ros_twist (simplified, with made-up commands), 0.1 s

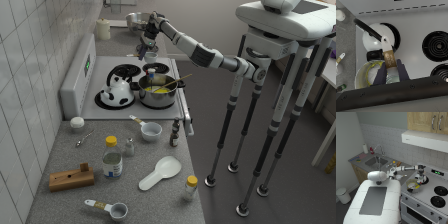R 638 -474 1141, 36 -15 -92, -39 -92 0, 27. Base. Camera 1435 676 1781, -54 -60 -58, -77 63 7

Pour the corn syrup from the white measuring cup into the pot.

twist: {linear: {x: 0.025, y: 0.141, z: -0.018}, angular: {x: 0.01, y: 0.02, z: 0.68}}
gripper: {position: 0.017}
cmd_vel: {linear: {x: 0.000, y: 0.000}, angular: {z: 0.00}}
